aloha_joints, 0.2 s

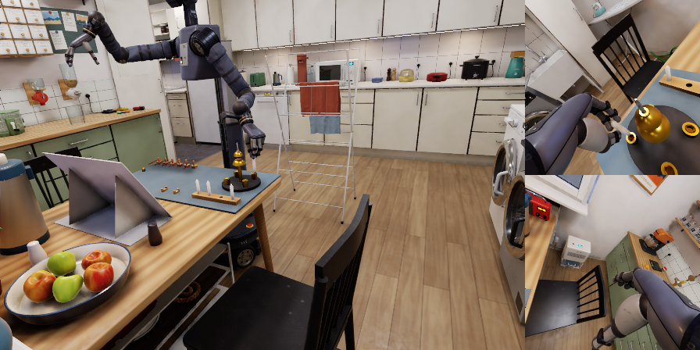R joints 85 19 -57 90 49 -103 55, 608 -59 1314, 0 0 -100, 100 0 0, 96, tips 15 -12 123, 21 106 124, 4 106 125, -13 107 122, -28 104 102. L joints -33 4 59 106 4 -58 53, 98 641 885, 10 6 -99, 11 -99 -5, 8, tips 15 -37 124, 26 -64 126, 5 -56 124, -10 -43 56, -22 -42 51. Torso joints 867. Base. Camera 718 1753 1270, -48 -80 -35, -84 53 -7
[-0.580, 0.077, 1.030, 1.842, 0.069, -1.018, 0.919, 0.09, 0.015, -0.037, 0.124, 0.026, -0.064, 0.126, 0.005, -0.056, 0.124, -0.010, -0.043, 0.056, -0.022, -0.042, 0.051, 1.480, 0.325, -0.995, 1.575, 0.861, -1.801, 0.957, 1.00, 0.015, -0.012, 0.123, 0.021, 0.106, 0.124, 0.004, 0.106, 0.125, -0.013, 0.107, 0.122, -0.028, 0.104, 0.102, 0.867, 0.000, 0.000, 0.000]

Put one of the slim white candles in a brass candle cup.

[-0.626, 0.121, 1.069, 1.980, 0.137, -1.172, 0.921, 0.26, 0.015, -0.029, 0.124, 0.025, -0.069, 0.125, 0.006, -0.070, 0.125, -0.010, -0.041, 0.061, -0.021, -0.040, 0.055, 1.483, 0.323, -0.994, 1.571, 0.862, -1.802, 0.956, 1.00, 0.015, -0.012, 0.123, 0.021, 0.106, 0.124, 0.004, 0.106, 0.125, -0.013, 0.107, 0.122, -0.028, 0.104, 0.102, 0.866, 0.000, 0.000, 0.001]
